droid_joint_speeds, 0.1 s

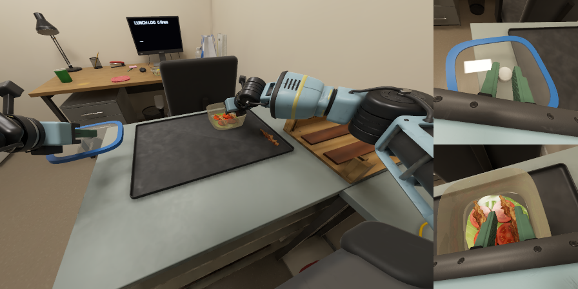R joints 132 42 -100 77 -119 49 51, 779 -315 51, 73 -3 -69, -4 -100 0, 30. L joints 118 49 -70 105 -122 59 38, 680 191 131, 74 -31 -59, -38 -92 0, 22. Torso joints 247. Base. Head -22 41. Camera 240 -31 375, 70 -28 -66, -37 -93 0

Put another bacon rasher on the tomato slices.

[0.00, 0.00, 0.00, 0.00, 0.00, 0.00, 0.00, 0.73, 0.00, 0.00, 0.00, 0.00, 0.00, 0.00, 0.00, 0.87, 0.000, 0.000, 0.000, 0.00, 0.00, 0.00]
